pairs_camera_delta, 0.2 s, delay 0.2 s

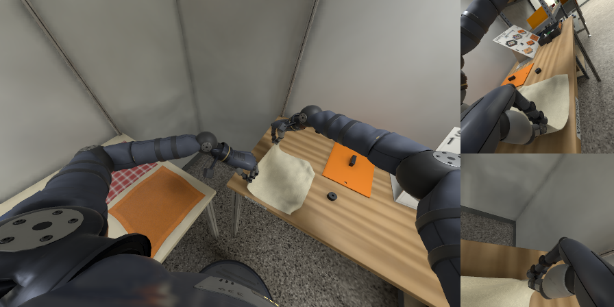R 212 -61 725, 0 66 75, -46 -66 59, 0, tips 13 37 125, 23 47 125, 7 50 126, -10 43 56, -22 42 51. L 75 95 586, 27 66 70, -96 11 27, 0, tips 15 -38 125, 23 -47 125, 8 -48 126, -10 -43 56, -22 -42 51. Base. Head 20 49. Camera 574, 0 -66 -75

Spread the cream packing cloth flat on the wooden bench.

R: position x=-39 y=+9 z=+50 rotation rx=+0.6 ry=+1.5 rz=+1.8 thumb thumb_x=+3 thumb_y=+17 thumb_z=-6 index index_x=-2 index_y=-5 index_z=-2 middle middle_x=-1 middle_y=-7 middle_z=-4 ring ring_x=+0 ring_y=+0 ring_z=+0 little little_x=+1 little_y=-1 little_z=+1 | L: position x=-40 y=+10 z=+51 rotation rx=+0.0 ry=-0.3 rz=-6.4 thumb thumb_x=+1 thumb_y=-15 thumb_z=-6 index index_x=-1 index_y=+5 index_z=-2 middle middle_x=-2 middle_y=+8 middle_z=-4 ring ring_x=+0 ring_y=+0 ring_z=+0 little little_x=+1 little_y=+1 little_z=+0 | base forward=+0 left=+0 turn_left=+0.0
